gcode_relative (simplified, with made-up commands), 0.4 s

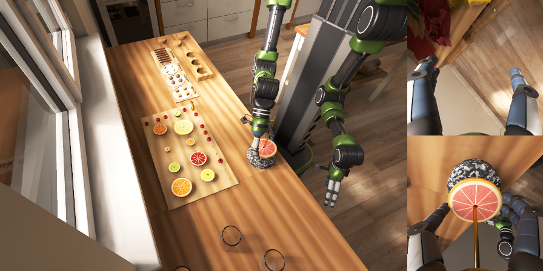R 487 224 913, -12 29 -95, -92 -38 0, 90, tips 0 -54 145, 12 52 147, -12 54 147. L 289 478 717, 31 34 -89, -76 -47 -45, 126, tips 0 75 145, 12 -74 147, -12 -74 147. Base. Camera 956 525 1640, -33 -52 -79, -84 54 0

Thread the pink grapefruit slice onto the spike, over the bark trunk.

T1 G91 G1 X0.1 Y0.3 Z-1.0 A0.0 B0.0 C0.0 S75.1
